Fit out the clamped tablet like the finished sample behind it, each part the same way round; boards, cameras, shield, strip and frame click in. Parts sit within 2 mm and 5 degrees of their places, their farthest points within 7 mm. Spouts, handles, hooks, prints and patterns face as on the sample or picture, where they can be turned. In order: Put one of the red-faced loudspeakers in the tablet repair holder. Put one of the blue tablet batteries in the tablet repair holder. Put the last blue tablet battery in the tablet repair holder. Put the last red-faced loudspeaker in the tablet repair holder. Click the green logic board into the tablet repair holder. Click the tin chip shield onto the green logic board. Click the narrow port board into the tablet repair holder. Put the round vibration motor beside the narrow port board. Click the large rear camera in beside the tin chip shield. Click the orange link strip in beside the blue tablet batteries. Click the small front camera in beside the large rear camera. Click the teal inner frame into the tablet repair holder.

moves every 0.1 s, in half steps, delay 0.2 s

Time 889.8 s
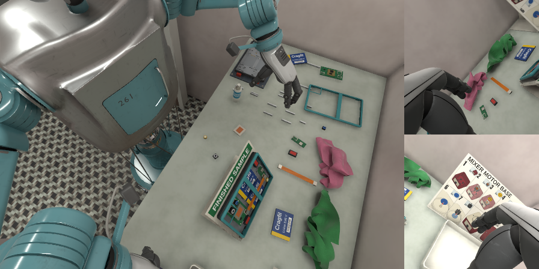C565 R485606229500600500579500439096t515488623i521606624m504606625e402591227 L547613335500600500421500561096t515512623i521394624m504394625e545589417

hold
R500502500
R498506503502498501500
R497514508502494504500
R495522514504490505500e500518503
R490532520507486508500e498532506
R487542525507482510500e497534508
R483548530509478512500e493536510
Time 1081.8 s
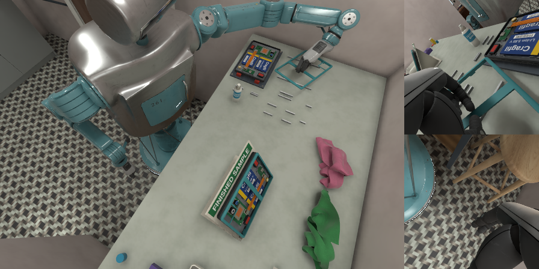C565 R396741320443578526557561445096t515488623i521606624m504606625e356658358 L607662405495600495577507563002t518467607i519442608m507456567e566622443

hold
L500500500m500499499
hold
L492500504500498500500
L473502513500494500500
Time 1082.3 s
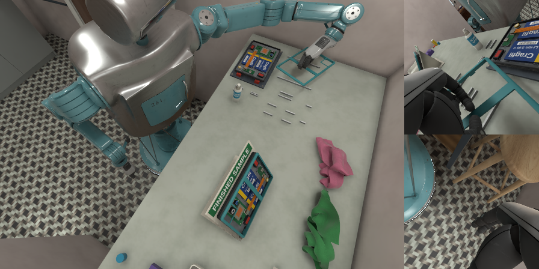C565 R396741320443578527557561445096t515488623i521606624m504606625e356658358 L607659405495600495577507563002t518467607i519442608m507456564e566621443

L452504524500488500500
L429504535500482500500
L413504540500478500500e420404598
L405504541500478500500e412400582
L405506544499476502500
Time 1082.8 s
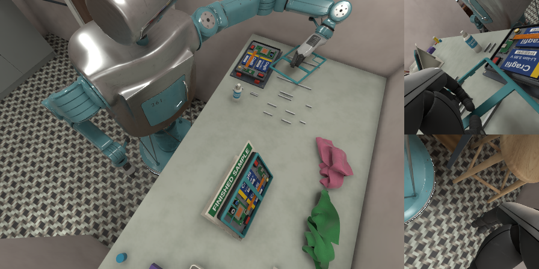C565 R396741320443578526557561445096t515488623i521606624m504606625e356658358 L597660409496600495572507569003t518467607i519443608m507455563e558613457

L405508544499476502500
L412506542499478502500
L420506538499482502500
L437504531499484502500
L455502521499488502500
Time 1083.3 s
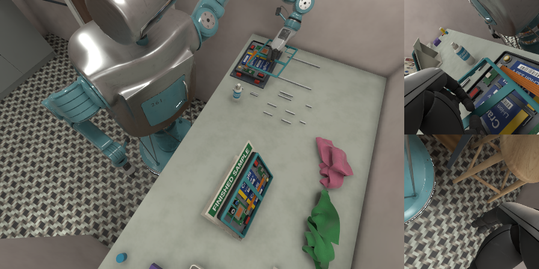C565 R396741320443578526557561445096t515488623i521606624m504606625e356658358 L573661420497600495556506582003t518467607i519443608m507455563e534591473

L472502514500494500500
hold
hold
hold
L500508497508498503500
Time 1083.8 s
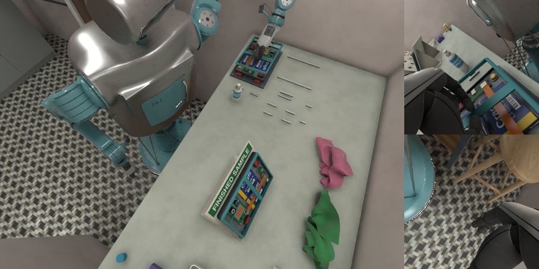C565 R396741320443578526557561445096t515488623i521606624m504606625e356658358 L562662425497600494549507587003t518467607i519443608m507455563e522586477

L499514494514498505500
L499518494510498503500
L500516497
L499514502
L499512502
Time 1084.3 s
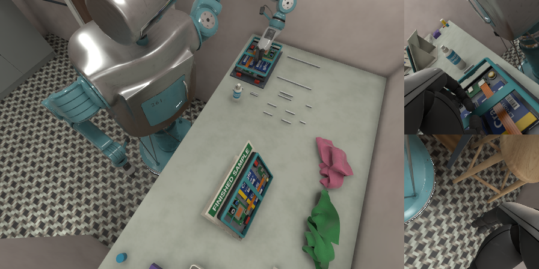C565 R396741320443578527557561445096t515488623i521606624m504606625e356658358 L562664425495600500548502588003t518467607i519443608m507455563e525585476

L500510500
L500508500
L500506500
L500504500
L500502500
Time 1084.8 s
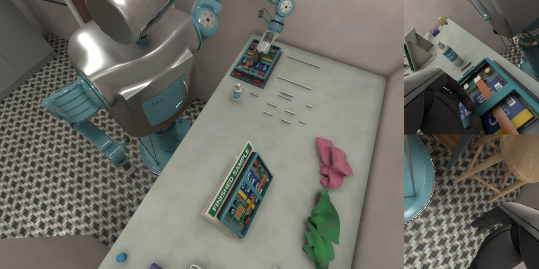C565 R396741320443578527557561445096t515488623i521606624m504606625e356658358 L562668425495600500547502588003t518467607i519442608m507455563e526586476

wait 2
L500506500t501490494i501508495m500500501
L500512500t502484491i503513492
L500516500t502482489i503515491
L500520500m500500499
L499524502
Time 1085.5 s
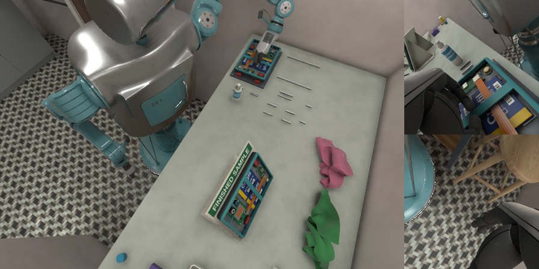C565 R396741320443578527557561445096t515488623i521606624m504606625e356658358 L562668425495600500547502588003t518467606i518442608m507455564e526587476

L499526502t502483491i503516491
hold
hold
hold
L497512500e506494495
L498502499t501487495i501513494e504492495
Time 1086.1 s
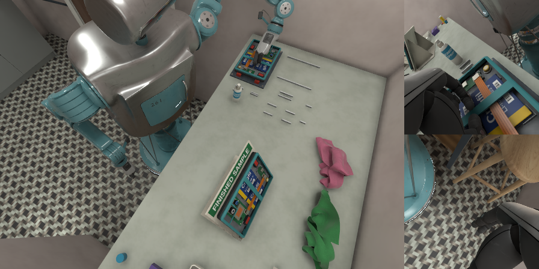C565 R396741320443578527557561445096t515488623i521606624m504606625e356658358 L562669425496600500547502588003t518466605i520441607m507455563e527587476

L498500499t500496498i500505498
Lt501500499i501500499
Lt501502499i501498499
Lt501503499i501497499
Lt500503500i500497500
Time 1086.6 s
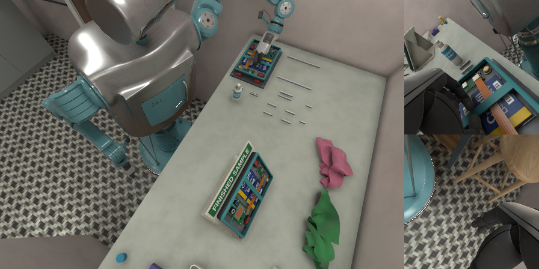C565 R396741320443578526557561445096t515488623i521606624m504606625e356658358 L562669425495600500547502588003t518466606i519442608m507455563e527586475

Lt499504500i499495500m500501503
Lt499503501i498495501m500501506
hold
Lm500500506
Lm500500506
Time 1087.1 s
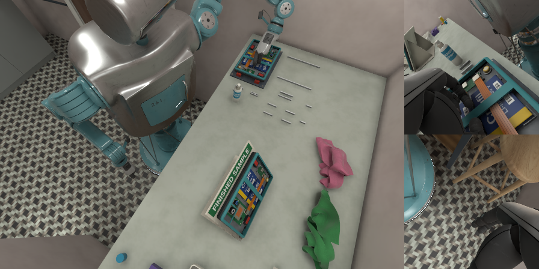C565 R396741320443578527557561445096t515488623i521606624m504606625e356658358 L562669425495600500547502588011t518472605i518435607m507457567e527586475

L500498500
hold
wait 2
L500498500
L500492500
L500476500
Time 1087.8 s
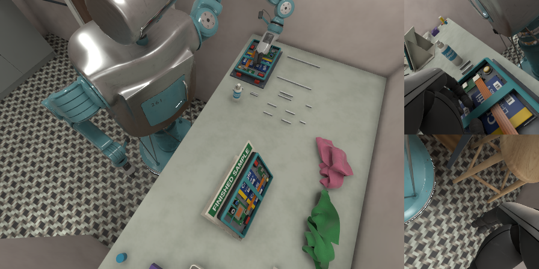C565 R396741320443578526557561445096t515488623i521606624m504606625e356658358 L562669425495600500547502588011t518472606i518434608m507457574e527586475

L503456500t499503501i499497500
L510432497t499509502i499492500
L519414494t498512503i498487502e488500506
L529416494t497516509i498484510e503510502
L535430493t498515514i499486516
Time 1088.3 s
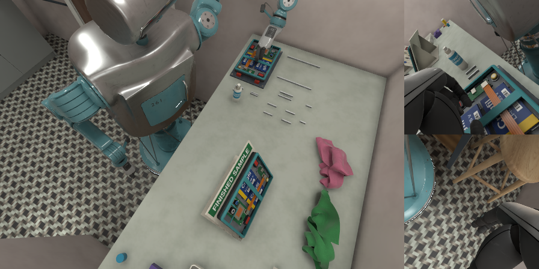C565 R396741320443578526557561445096t515488623i521606624m504606625e356658358 L563659424495600500547502588016t517475607i517431608m507457574e524583475

L532448494t502517514i500484514
L524464495t503519509i500483507
L512482497t502516502i500485500
Lt499510499i500490498
Lt498506499
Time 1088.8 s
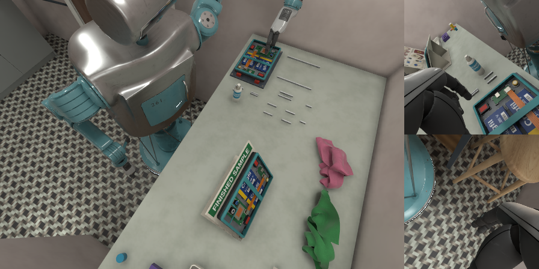C565 R396741320443578527557561445096t515488623i521606624m504606625e356658358 L570643423495600500547502588051t516498623i515407625m507457574e526584475

hold
hold
hold
hold
hold
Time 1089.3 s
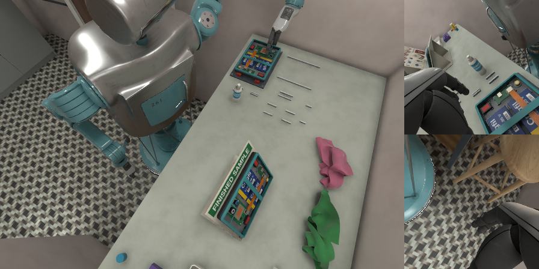C565 R396741320443578527557561445096t515488623i521606624m504606625e356658358 L571642423495600500547502588072t515512623i515394623m507457574e527585475

hold
hold
hold
hold
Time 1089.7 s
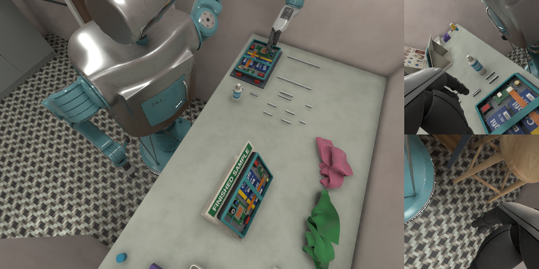C565 R396741320443578527557561445096t515488623i521606624m504606625e356658358 L571642423495600500547502588072t515512623i515394623m507457574e527585475

hold
hold
hold
hold
hold
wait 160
done
